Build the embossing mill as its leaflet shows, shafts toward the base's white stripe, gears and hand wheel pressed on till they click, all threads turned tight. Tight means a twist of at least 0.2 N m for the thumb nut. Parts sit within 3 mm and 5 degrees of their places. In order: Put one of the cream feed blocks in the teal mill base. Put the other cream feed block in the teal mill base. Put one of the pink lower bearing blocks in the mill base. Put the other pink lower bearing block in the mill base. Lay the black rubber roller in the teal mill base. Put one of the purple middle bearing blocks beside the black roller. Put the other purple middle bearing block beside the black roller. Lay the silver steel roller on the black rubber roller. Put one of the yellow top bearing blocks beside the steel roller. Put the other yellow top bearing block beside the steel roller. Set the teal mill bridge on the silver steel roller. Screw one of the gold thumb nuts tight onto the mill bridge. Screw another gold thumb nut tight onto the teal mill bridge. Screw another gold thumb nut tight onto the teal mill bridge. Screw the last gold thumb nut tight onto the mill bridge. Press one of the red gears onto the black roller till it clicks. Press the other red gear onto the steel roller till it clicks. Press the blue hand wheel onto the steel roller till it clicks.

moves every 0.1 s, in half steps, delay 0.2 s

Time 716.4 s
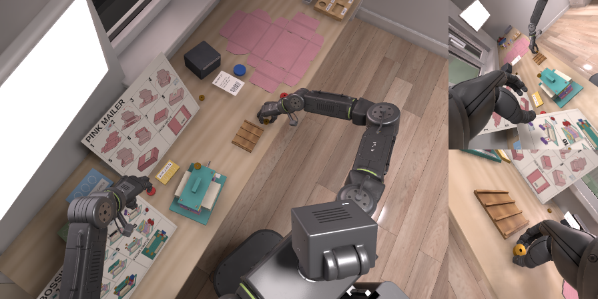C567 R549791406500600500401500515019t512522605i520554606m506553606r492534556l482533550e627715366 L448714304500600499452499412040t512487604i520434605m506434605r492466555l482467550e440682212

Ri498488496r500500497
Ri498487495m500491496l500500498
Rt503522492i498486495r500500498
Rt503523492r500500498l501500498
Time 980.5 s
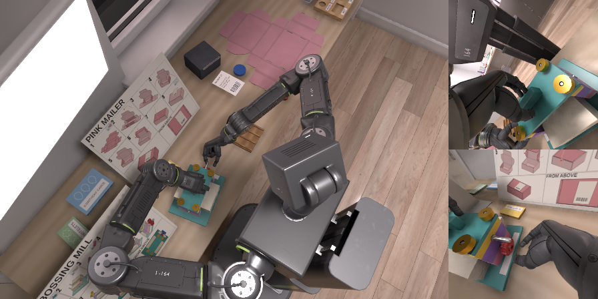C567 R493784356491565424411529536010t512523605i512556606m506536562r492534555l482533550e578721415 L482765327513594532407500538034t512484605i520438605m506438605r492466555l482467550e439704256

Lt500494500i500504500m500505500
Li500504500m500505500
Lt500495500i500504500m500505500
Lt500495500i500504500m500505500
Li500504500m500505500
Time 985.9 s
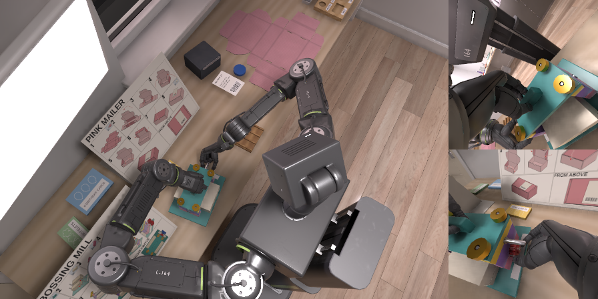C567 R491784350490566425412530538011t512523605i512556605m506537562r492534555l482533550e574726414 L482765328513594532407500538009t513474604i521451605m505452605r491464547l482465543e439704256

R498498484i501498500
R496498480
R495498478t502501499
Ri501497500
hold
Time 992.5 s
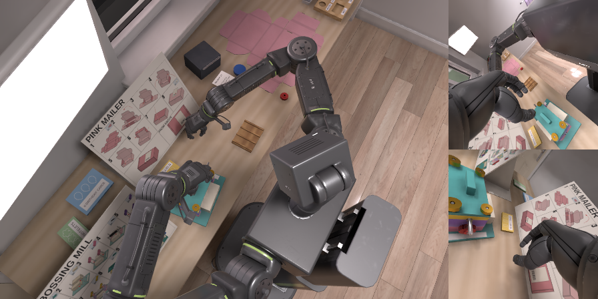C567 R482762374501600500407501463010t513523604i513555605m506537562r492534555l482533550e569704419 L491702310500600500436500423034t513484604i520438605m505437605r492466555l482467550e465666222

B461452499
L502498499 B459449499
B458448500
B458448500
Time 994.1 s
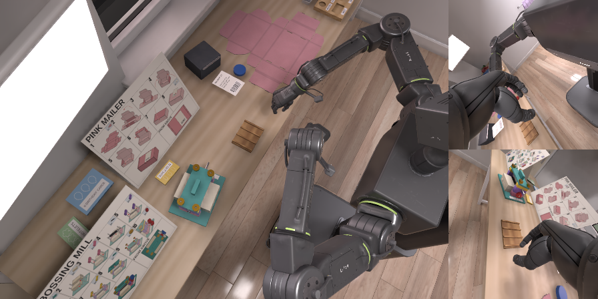C567 R557762401500600500407500464010t513523604i513555605m506537562r492534555l482533550e643704445 L565702337500600500436500423034t513484604i520438605m505437605r492466555l482467550e538667248

hold
hold
hold
R506504509504490505500t500497500i500503500
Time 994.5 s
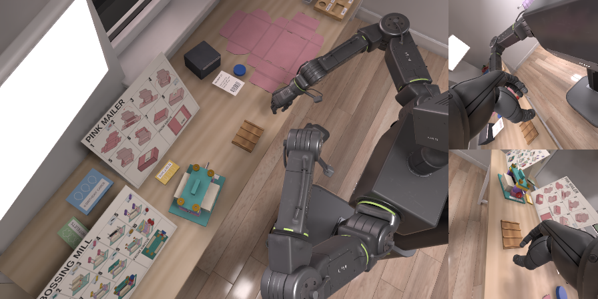C567 R557762401500600500407500464010t513523604i513555605m506537562r492534555l482533550e643704445 L565702337500600500436500423034t513484604i520438605m505437605r492466555l482467550e538666248

R513510521509480511500t500491500i500509500
R520518537515470520500t500487500i500513500
R523524547520462527500i500510500
R526528554522456528500
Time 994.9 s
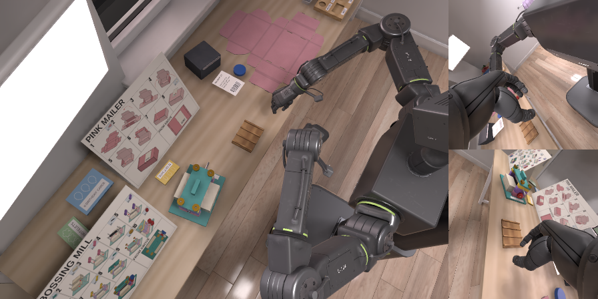C567 R558763403498600502409499459015t513520604i513559605m506537562r492534555l482533550e645705445 L565702337500600500436500423034t513484604i520438605m505437605r492466555l482467550e538667248

R529530555523454530500
R527530556523452530500
R527530556523452530500
R528530558525452529500
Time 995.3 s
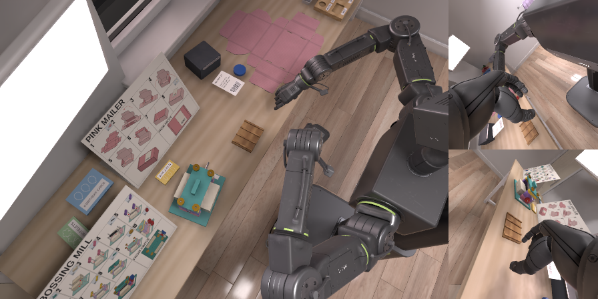C567 R561767412480597512423491437030t513510604i513569605m506537562r492534555l482533550e655708446 L565702337500600500436500423034t513484604i520438605m505437605r492466555l482467550e538667248

R526530558525454529500
R526530558525452531500
R525530557524452531500
R525530557523454530500
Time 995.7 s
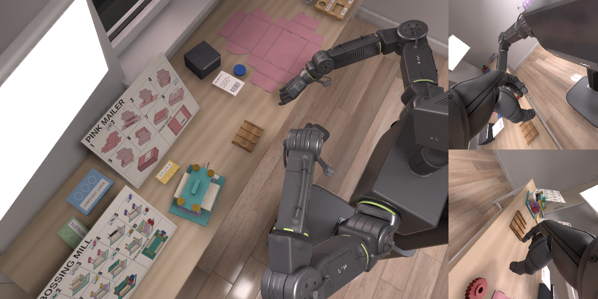C567 R565773423459590516446490416030t513510604i513569605m506537562r492534555l482533550e664711444 L565702337500600500436500423034t513484604i520438605m505437605r492466555l482467550e538667248

R524530553522456528500
R520534544518464523500
R514536529513474516500
R508526514
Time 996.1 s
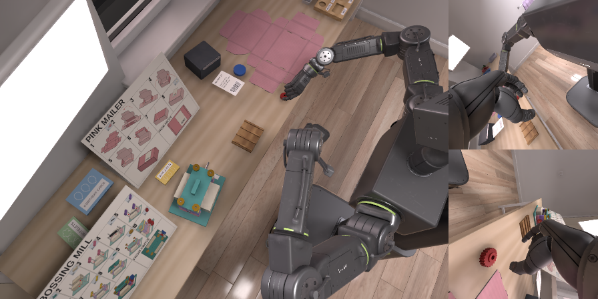C567 R569778433439579513473496404030t513510604i513569605m506537562r492534555l482533550e668716443 L565702337500600500436500423034t513484604i520438605m505437605r492466555l482467550e538667248

hold
R502502499
hold
hold
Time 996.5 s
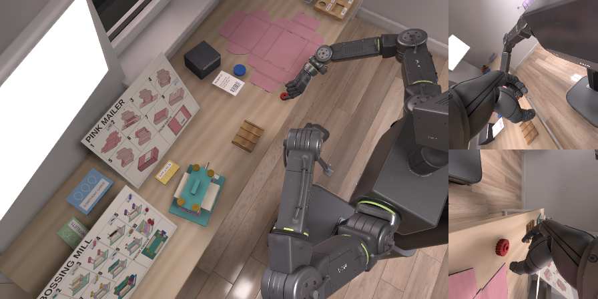C567 R571783437433573510485499401030t513510604i513569605m506537562r492534555l482533550e667719443 L565702337500600500436500423034t513484604i520438605m505437605r492466555l482467550e538667248

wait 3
R499512498
R499526498503500501500e486508502
R500534500e487508501
R500534500
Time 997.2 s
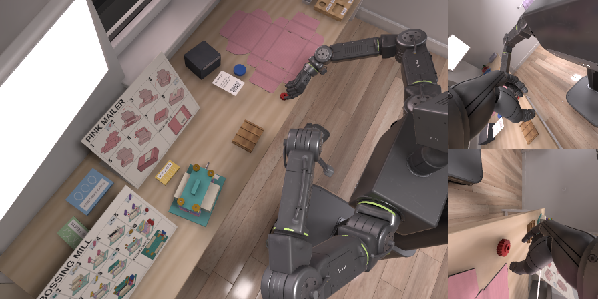C567 R571784437433573510485500401030t513510604i513569605m506537562r492534555l482533550e667719443 L565702337500600500436500423034t513484604i520438605m505437605r492466555l482467550e538667248

R501530497
R501526497
hold
R502506499
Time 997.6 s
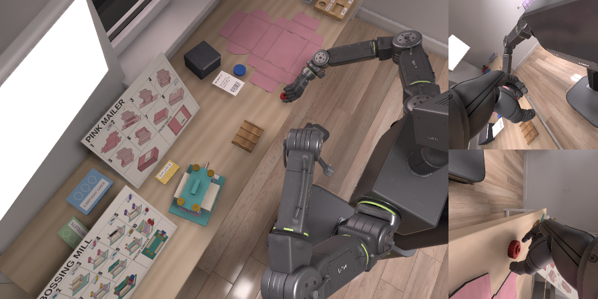C567 R570790437432573511485500401030t513510604i513569605m506537562r492534555l482533550e665721443 L565702337500600500436500423034t513484604i520438605m505437605r492466555l482467550e538667248

hold
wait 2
Rt500506500i500495500
hold
Ri500495500
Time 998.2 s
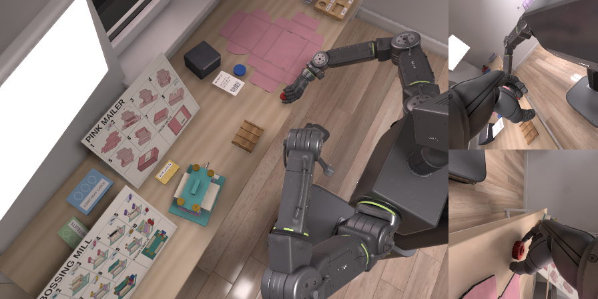C567 R571792437433573511485501401030t513510604i513569605m506537562r492534555l482533550e664722443 L565702337500600500436500423034t513484604i520438605m505437605r492466555l482467550e538667248

Rt500504500i500495500
Rt500503500i500495500
Rt500503500i500495500
Rt500503500i500497500
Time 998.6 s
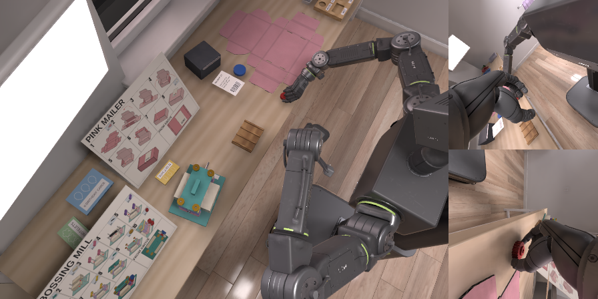C567 R571792437433573511485501401020t513516604i513562605m506537562r492534555l482533550e664722443 L565702337500600500436500423034t513484604i520438605m505437605r492466555l482467550e538667248

Rt501514497i502485496m500500499r500500499l500500499
Rt502529490i504471488m500500497r500500498l500500498
Rt504539482i507462479r500500497
Ri505463480m500500497l501500498
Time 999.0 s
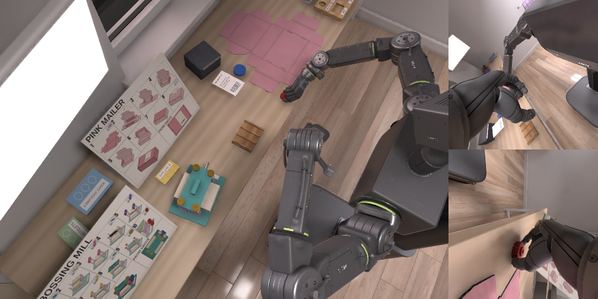C567 R571792437433573511485501401016t513518604i513559605m506537562r492534555l482533550e664722443 L565702337500600500436500423034t513484604i520438605m505437605r492466555l482467550e538667248

Rt506538482i503462479m500500497r500500498l501500498
Rt508538482r500500498
Rm500500497r500500498l500500498
hold
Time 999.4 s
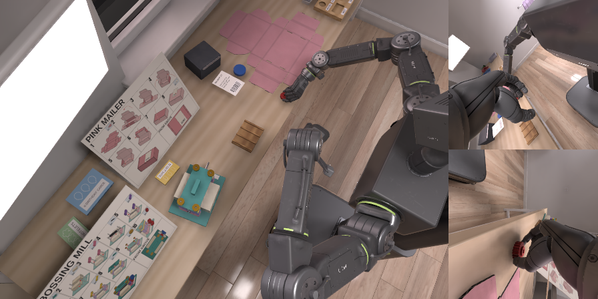C567 R571792437433573511485501401015t511520604i513558605m506537558r492534552l483533547e664722443 L565702337500600500436500423034t513484604i520438605m505437605r492466555l482467550e538667248

Rm500500498r500500498l500500498
R501484497i506462480m500500498
R499460498
R488444486492504497500m500501498r500501499l500501499
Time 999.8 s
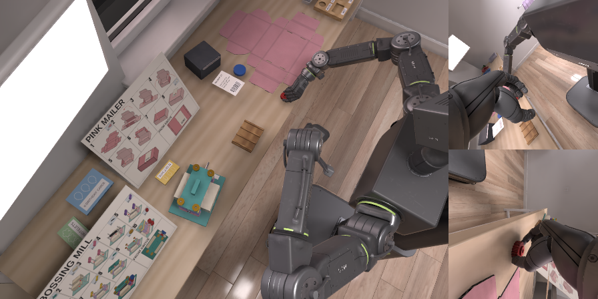C567 R571792437433573511485501401015t514520604i514558605m506537555r492533549l482533545e664722443 L565702337500600500436500423034t513484604i520438605m505437605r492466555l482467550e538667248

R466442464479514491500
R445452445467524488500
R431464431459530484500t502538482r499501499l500501499
R426470424456532481500
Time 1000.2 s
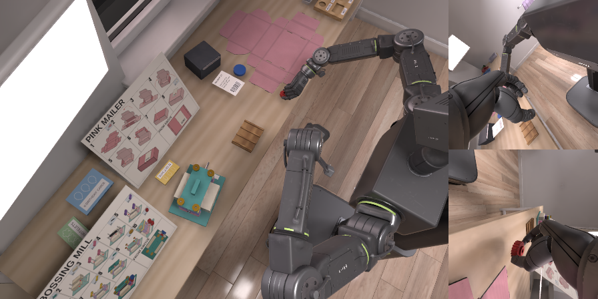C567 R567783434435576509480494402015t516520604i513558605m506538553r492534548l482534544e665719443 L565702337500600500436500423034t513484604i520438605m505437605r492466555l482467550e538667248

R423472423454532482500
R423472423454532482500
R423474423454534482500
R423476423454534482500r500501499l500501500
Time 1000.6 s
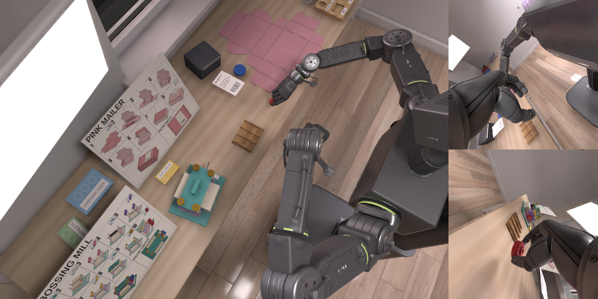C567 R554778421445584499459472413015t515520604i513558605m506538553r491535547l482534543e656720444 L565702337500600500436500423034t513484604i520438605m505437605r492466555l482467550e538667248

R424476425454534482500
R424478425454534482500
R424480425456534481500e425504485
R423484423456534483500
